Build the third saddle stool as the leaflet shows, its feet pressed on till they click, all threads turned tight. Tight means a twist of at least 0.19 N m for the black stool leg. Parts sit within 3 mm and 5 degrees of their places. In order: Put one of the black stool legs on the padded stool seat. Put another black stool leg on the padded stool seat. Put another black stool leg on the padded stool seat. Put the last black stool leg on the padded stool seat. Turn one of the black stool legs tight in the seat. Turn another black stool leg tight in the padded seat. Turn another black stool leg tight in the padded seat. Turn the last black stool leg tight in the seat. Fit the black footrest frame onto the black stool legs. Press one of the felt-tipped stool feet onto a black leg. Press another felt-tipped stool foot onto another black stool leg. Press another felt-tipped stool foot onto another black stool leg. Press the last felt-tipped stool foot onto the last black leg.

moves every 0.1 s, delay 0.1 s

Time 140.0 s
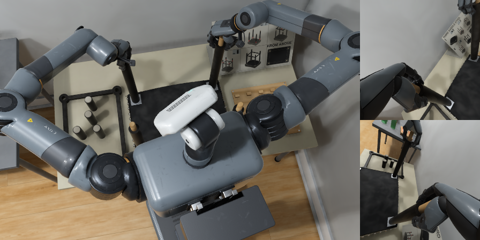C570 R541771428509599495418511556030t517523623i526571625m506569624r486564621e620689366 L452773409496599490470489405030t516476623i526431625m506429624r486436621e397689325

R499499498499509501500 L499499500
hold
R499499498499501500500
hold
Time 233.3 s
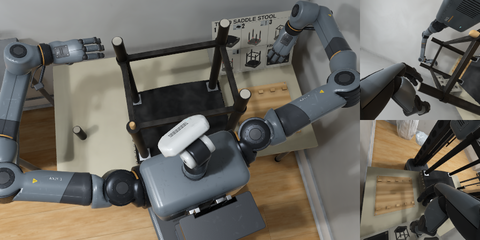C570 R607794435513593536446537424053t517512623i527581624m506581624r484582621e624720357 L430738394538579549410543500053t517488623i527419625m506419624r484419621e391712288

L471556483498496497500
L471557483498495499500
L472557484498495500500
L473557486498495502500e499507495
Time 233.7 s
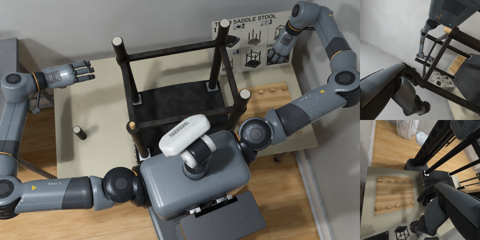C570 R607794435513593536446537424053t517512623i527581624m506581624r484582621e624720357 L416765385538578550412547492053t517488623i527419625m506419625r484419621e389720279

L474557488497494504500e499504499
L475557488497494505500
L476558488497494505500
L476558489497494506500
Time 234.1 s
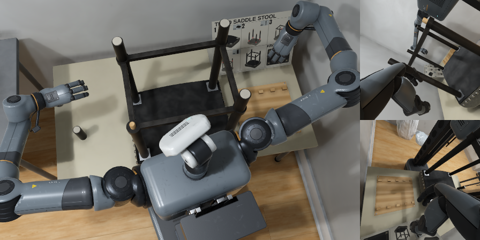C570 R607794435513593536446537424053t517512623i527581624m506581624r484582621e624720357 L406787381530582550411542484053t517488623i527419625m506419625r484419621e389722279

L476558490496494508500
L477559491496495509500
L479559492496495510500
L480559493496494511500
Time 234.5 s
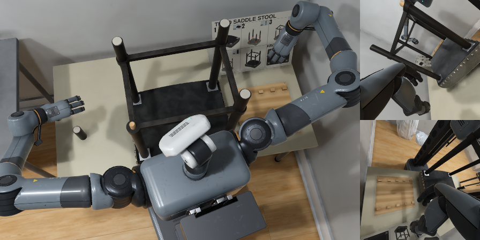C570 R607794435513593536446537424053t517512623i527581624m506581624r484582621e624720357 L395813376516587547408531475053t517488623i527419625m506419625r484419621e387727283

L481558494496494511500
L482557495496494512500
L486552497496495512500
L490545498496496511500
